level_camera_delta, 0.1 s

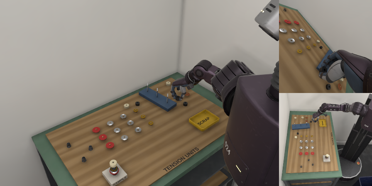R 161 703 943, 0 100 0, -76 0 65, 14, tips 13 26 104, 20 52 105, 5 53 105, -8 35 47, -18 35 43. Base. Camera 837, -1 58 81, 100 2 0

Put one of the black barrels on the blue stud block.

R485479541501519500486t501510497i500496499m500494498r499501499l500500500 B500500500
